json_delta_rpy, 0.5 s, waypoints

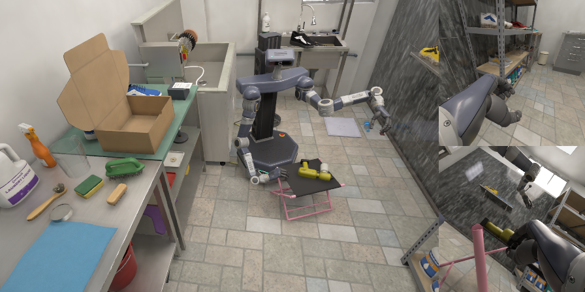R 411 -64 296, 19 86 -47, 3 48 88, 1, tips 15 40 123, 21 56 125, 4 57 125, -12 53 121, -27 54 109. L 620 351 742, 33 -60 -73, -94 -28 -20, 41, tips 15 -19 124, 21 -75 125, 4 -75 125, -12 -75 122, -27 -77 109. Base. Camera 1450 -844 1616, -74 21 -64, 31 95 -5

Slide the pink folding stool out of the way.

{"right": {"position": {"x": 3.0, "y": 7.7, "z": -3.5}, "rotation": {"roll": -1.3, "pitch": 0.6, "yaw": -0.2}, "grip": 0.00, "thumb": {"thumb_x": 2.8, "thumb_y": 25.9, "thumb_z": -12.0}, "index": {"index_x": -0.7, "index_y": -15.0, "index_z": -6.4}, "middle": {"middle_x": 1.1, "middle_y": -9.3, "middle_z": -4.2}, "ring": {"ring_x": 0.7, "ring_y": -5.2, "ring_z": -2.2}, "little": {"little_x": 0.1, "little_y": 0.0, "little_z": 0.0}}, "left": {"position": {"x": 0.4, "y": 0.2, "z": -0.7}, "rotation": {"roll": 0.0, "pitch": 0.1, "yaw": 0.0}, "grip": 0.43, "thumb": {"thumb_x": 0.1, "thumb_y": 0.6, "thumb_z": -0.2}, "index": {"index_x": 0.0, "index_y": -0.1, "index_z": 0.0}, "middle": {"middle_x": 0.0, "middle_y": -0.7, "middle_z": -0.3}, "ring": {"ring_x": 0.0, "ring_y": 0.2, "ring_z": 0.0}, "little": {"little_x": 0.1, "little_y": 0.2, "little_z": 0.0}}}
